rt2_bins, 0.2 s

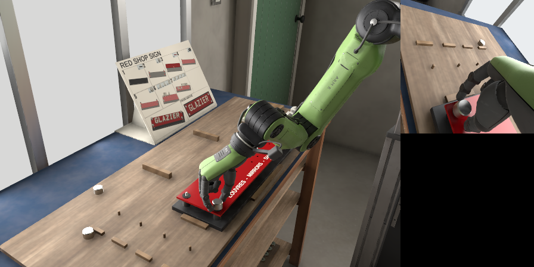R 488 -307 69, 0 0 -100, 82 -57 0, 9, tips 1 29 125, 29 63 126, 7 44 72, -10 42 64. Base. Camera 982 126 579, -63 -63 -45, -71 71 1

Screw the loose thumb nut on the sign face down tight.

0 128 128 128 128 128 128 255 133 133 127 123 122 127 128 128 128 128 128 128 128 128 128
